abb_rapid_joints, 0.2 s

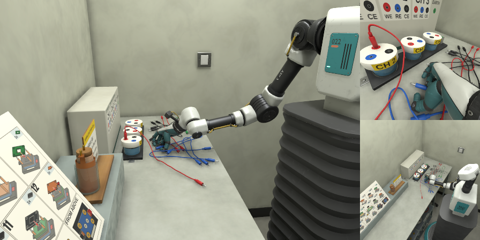R joints 3 27 76 -6 -45 92, 484 -498 -3, 46 15 -87, 31 -95 0, 28, tips 17 17 107, 16 77 106, 6 44 72, -10 40 64, -21 39 59. Torso joints 452. Base. Camera 715 561 512, -29 -90 -33, -95 31 0
MoveAbsJ [3.3,26.9,76.2,-6.2,-44.9,91.6], vmax, fine, tool0;
g_MoveTo 28.5;
Set_thumb [17.3,17.0,106.5];
Set_index [16.3,76.8,106.2];
Set_middle [6.4,44.1,72.3];
Set_ring [-9.6,40.0,63.9];
Set_little [-21.1,39.3,58.8];
Set_torso [452.2];
Set_base [0.0,0.0,0.0];

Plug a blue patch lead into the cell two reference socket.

MoveAbsJ [3.3,26.7,75.8,-6.5,-44.7,91.7], vmax, fine, tool0;
g_MoveTo 34.3;
Set_thumb [16.0,7.2,103.2];
Set_index [15.9,76.5,107.0];
Set_middle [6.4,43.5,74.6];
Set_ring [-9.6,39.9,65.7];
Set_little [-20.8,39.3,59.2];
